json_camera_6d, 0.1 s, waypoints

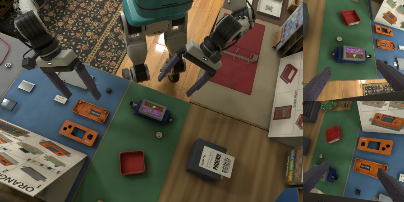R -240 -21 734, 31 70 64, -88 -4 47, 128. L 88 -57 782, -55 61 58, -84 -41 -36, 120. Camera 1661, 5 -40 -91
{"right": {"position": [-0.240, -0.021, 0.734], "rotation": [-0.356, 0.716, -0.601, -0.880, -0.041, 0.473], "gripper": 0.128}, "left": {"position": [0.088, -0.057, 0.782], "rotation": [-0.015, 0.681, -0.732, -0.838, -0.408, -0.363], "gripper": 0.120}}

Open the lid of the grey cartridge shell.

{"right": {"position": [-0.232, -0.006, 0.735], "rotation": [-0.224, 0.678, -0.700, -0.959, -0.024, 0.283], "gripper": 0.128}, "left": {"position": [0.052, -0.031, 0.784], "rotation": [-0.124, 0.603, -0.788, -0.902, -0.400, -0.164], "gripper": 0.120}}
